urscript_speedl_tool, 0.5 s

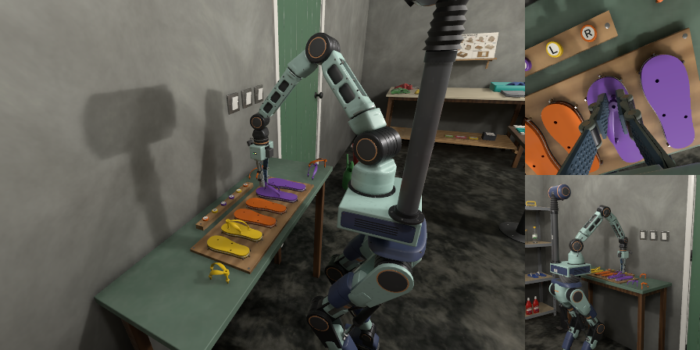R -25 556 1076, 0 100 -1, 58 1 81, 14. Base. Camera 612, -2 44 90, 100 6 0

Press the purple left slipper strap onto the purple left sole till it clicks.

speedl(in_tool([0.000, 0.000, 0.033, 0.00, 0.00, 0.00]), a=5)
rq_move(255)
set_base([0.000, 0.000, 0.000])
